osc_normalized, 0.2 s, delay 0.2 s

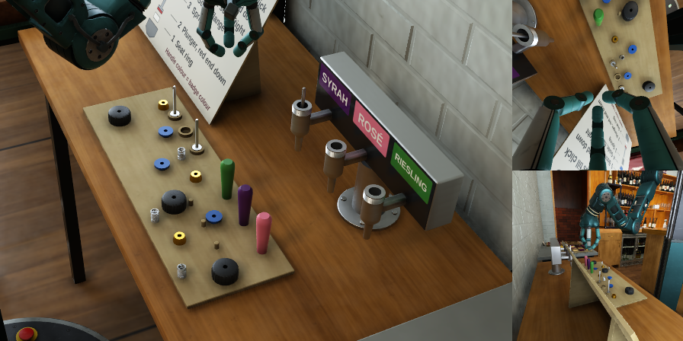R 328 358 222, 0 0 -100, -98 18 0, 18, tips 0 -17 152, 15 9 152, -15 9 152. Base. Camera 709 -799 1010, -20 72 -66, 95 30 4

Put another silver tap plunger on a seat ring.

[-0.230, 0.076, -0.139, -0.005, -0.002, 0.048, 0.76, 0.000, 0.000, 0.000, 0.000, 0.000, 0.000, 0.000, 0.000, 0.000, 0.000, 0.000, 0.000]
